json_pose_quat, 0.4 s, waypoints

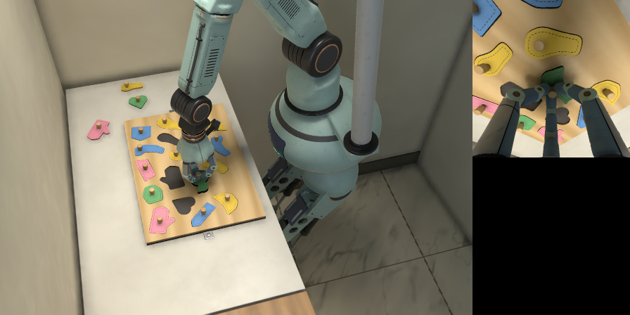R 320 128 39, 0 0 -100, -18 98 0, 8, tips 0 -11 146, 12 7 146, -10 6 146. Base. Camera 462 1026 1103, -18 -65 -74, -96 27 0
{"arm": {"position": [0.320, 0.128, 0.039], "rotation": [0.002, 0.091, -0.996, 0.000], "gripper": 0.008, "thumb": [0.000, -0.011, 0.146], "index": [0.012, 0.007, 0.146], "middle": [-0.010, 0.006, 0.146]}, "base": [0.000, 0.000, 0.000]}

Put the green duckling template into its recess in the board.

{"arm": {"position": [0.321, 0.128, 0.030], "rotation": [0.002, 0.092, -0.996, 0.000], "gripper": 0.000, "thumb": [0.000, -0.001, 0.141], "index": [0.000, 0.000, 0.139], "middle": [0.003, -0.002, 0.139]}}
